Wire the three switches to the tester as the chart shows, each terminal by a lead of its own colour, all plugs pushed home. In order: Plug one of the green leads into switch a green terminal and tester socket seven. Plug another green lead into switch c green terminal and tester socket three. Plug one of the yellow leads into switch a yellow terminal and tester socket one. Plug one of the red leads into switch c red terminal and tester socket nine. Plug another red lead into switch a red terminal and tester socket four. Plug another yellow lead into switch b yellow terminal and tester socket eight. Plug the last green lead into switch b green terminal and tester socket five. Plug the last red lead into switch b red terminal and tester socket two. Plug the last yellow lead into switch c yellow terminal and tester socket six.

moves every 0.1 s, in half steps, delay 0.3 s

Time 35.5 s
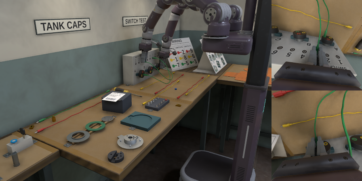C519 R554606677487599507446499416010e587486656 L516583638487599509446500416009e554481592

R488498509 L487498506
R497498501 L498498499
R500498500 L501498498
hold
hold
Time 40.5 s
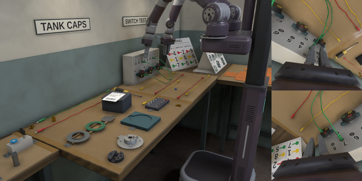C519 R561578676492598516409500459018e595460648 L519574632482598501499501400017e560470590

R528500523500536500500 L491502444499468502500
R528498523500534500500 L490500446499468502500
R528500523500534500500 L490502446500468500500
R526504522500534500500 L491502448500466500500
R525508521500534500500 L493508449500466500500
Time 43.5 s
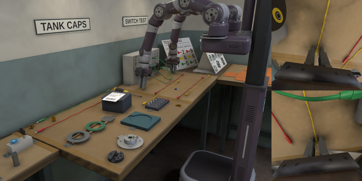C519 R579621690510598515415500553018e592497666 L511619596490598485582500443017e542501583

R501502498500500500482 L501502498500500500483
hold
hold
hold
R504488498 L506488497
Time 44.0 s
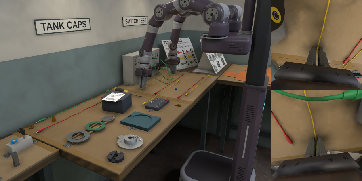C519 R579621690510598515415500553009e592497666 L511619596489598485582500443009e542501583

R509462493 L512460495
R522436483 L524434486
R545422466 L547422472
R563426456500500500500 L565426461
R574440449e530430488 L576438454
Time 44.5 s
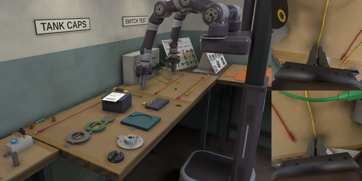C519 R581613689509598515415500553009e593489665 L513612595489598485582501443009e544493582

R580456447 L578454451
R580468447 L577468452499500497500
R578470446498498499500 L577470452499502497500
R574460446498492499500 L578456455498506499500
R555450446501486498500e556454445 L565446464498514499500
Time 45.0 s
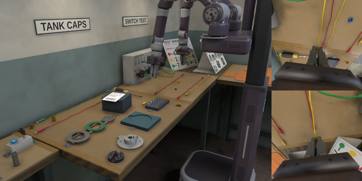C519 R599598676509598515415499552009e603472660 L533597583489598486582501443009e555474576

R508448451501476498500e525454445 L528446484499524497500
R461456456499468497500 L491454499499532497500
R429470456498464499500 L467468508498534499500
R417484451498464499500 L460480509500534500500
R416488446498464499500e452492455 L461484507500536500500e492492493
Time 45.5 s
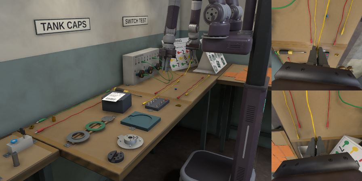C519 R606585663506598517407499536009e612460645 L544583577487598488571500429009e564460570

R415490443499464502500 L462486505500534500500
R413490442499464502500 L463486504502534501500
R411492443499464502500 L462488505501536503500
R410496444499464502500 L458490508499534502500
R408494443499464502500 L457490510500534500500
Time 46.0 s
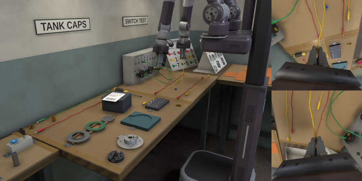C519 R582582649501598518400500503009e599457633 L533579579484598493543500410009e560457568

R409494442500464500500 L460490509500534500500
R411494443500464500500e482508475 L461488507500536500500e467492501
R411494443499464502500 L462488505502536501500
R412494441499464502500 L461488507501534503500
R411494443499464502500 L458488508501534503500
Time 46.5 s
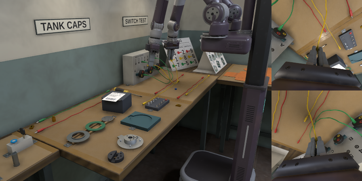C519 R557581634495598517405501469009e588459621 L520577581483598498511500401009e552455568

R412496444499464502500 L461490507500534500500
R417502448499464502500 L463492508500536500500
R426514456499464502500 L466494510499536502500
R442536468499464502500 L473498510499536502500
R460560481499464502500 L481504509502536501500
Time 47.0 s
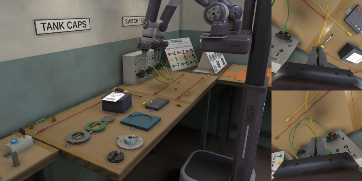C519 R533581619490598514421500439009e581468612 L509575583483598504477500403009e546455566

R475582495499466502500 L485510510502534501500
R485588503499470502500 L490512508499528502500
R492574505501482503500 L496508507499516502500
R498554503501492503500 L500504504500508500500
R501526503
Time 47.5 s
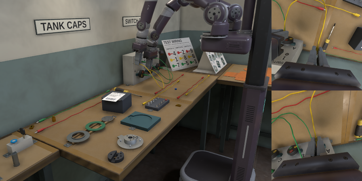C519 R522599614486599510444500417009e574487611 L503577586484598510448500414009e542459565

R502506501500500500500
hold
hold
hold
hold
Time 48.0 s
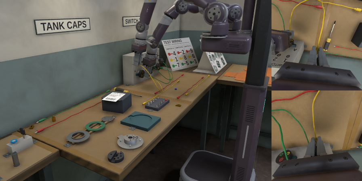C519 R521606615485598509446500416009e573494611 L503578586485598510446500416009e541459565

R503498502
L504496500
R503496502
hold
hold
R501500503
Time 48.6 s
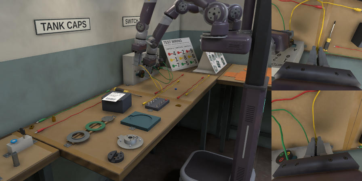C519 R521606615485598509446500416009e573493611 L503577586485598510446500416009e542459565

R497500505498502499500
R496498507
R494498506 L503498502
R493498508
R488498509
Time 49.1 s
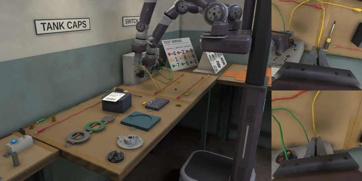C519 R520606616486599509446500416009e573494612 L503577586485598510446500416009e541459565

R479496516
R473498521
R478498517
R482498515
R482498515
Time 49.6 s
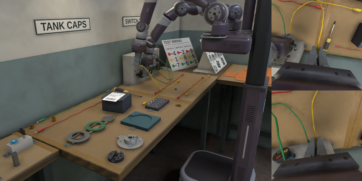C519 R517606618487599508446500416010e572498614 L503577586485598510446500416009e541459565

hold
R493498508
R501498503
R503498502
R503498502
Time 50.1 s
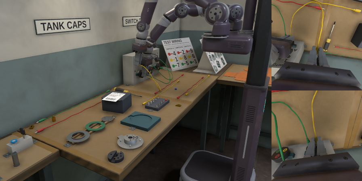C519 R517606618488599508446500416010e572499614 L503577586485598510446500416009e541460565

hold
hold
R503498502502500501510
R503498502502500501508
hold
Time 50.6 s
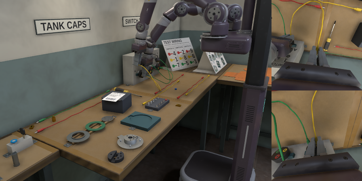C519 R517606618486599508446500416010e572498614 L503577587485598510445500416009e541459565

hold
R503494499 L503498499
R506474497
R512450495
R516428493
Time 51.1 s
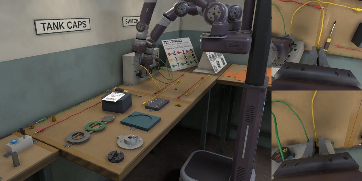C519 R517606618486599509446500416018e573497614 L503577587485598510445500416009e542459565

R520414493
R529412498500502500500
R540418507498504499500 L504498505
R554436527498508499500 L513498526
R566454546500512500500 L522498553
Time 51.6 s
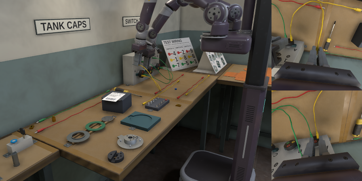C519 R521587617485598509446500416018e577478613 L503578586485598510446500416009e541459565

R570472558500514500500 L531496577
R568486558501514498500 L535498590
R556494547501512498500 L535502595
R541496533500508500500 L530510587
R524496519 L512522563
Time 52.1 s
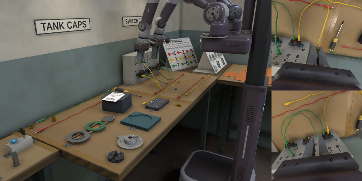C519 R537576629486598510437499422018e586461620 L509578602485598509446500416009e546461575

R509498505501502498500 L496532535
L492522514
L496508502
hold
R504498500
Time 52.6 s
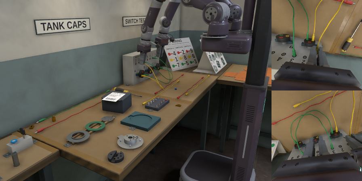C519 R542575634487599511434499425018e588459622 L512583617485598510446500416009e548469584

hold
hold
L501498498
L499498497
hold
hold
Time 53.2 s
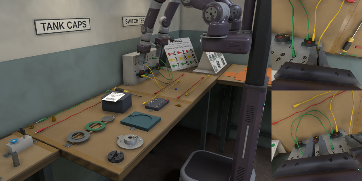C519 R542575634487599511434500425018e588459622 L511584617485598510446500416009e548469584

hold
L498496503500498500500
L494496506
L491498507
L491498507
